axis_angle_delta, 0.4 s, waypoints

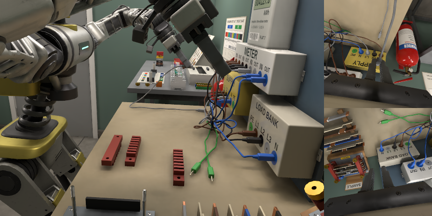R 432 -332 266, 64 -5 -77, 8 100 0, 21. L 452 198 191, 64 -11 -76, 16 99 0, 12. Base. Camera 306 -764 334, 5 95 -32, 100 -4 4

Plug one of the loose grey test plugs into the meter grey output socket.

right position: 0.0 0.0 0.0
left position: -1.0 -7.3 5.0; rotation: 0.20 0.24 0.95 1.2; gripper: 0.0
base: 0.0 0.0 0.0
